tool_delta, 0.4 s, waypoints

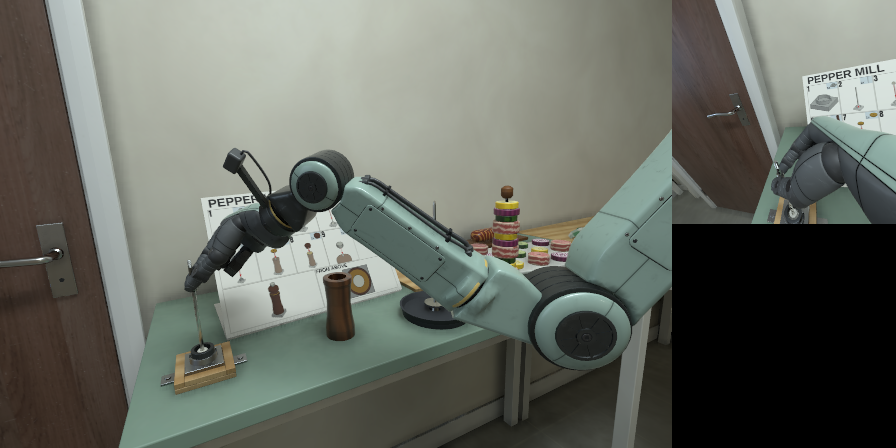R -230 166 486, -69 68 -25, -33 0 94, 0, tips 21 43 148, 22 69 150, 8 54 76, -13 52 67. Base. Camera 325, -1 19 98, 100 6 0

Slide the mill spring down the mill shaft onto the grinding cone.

R450500546500500500501t502511497i502490497m500500500r500500500
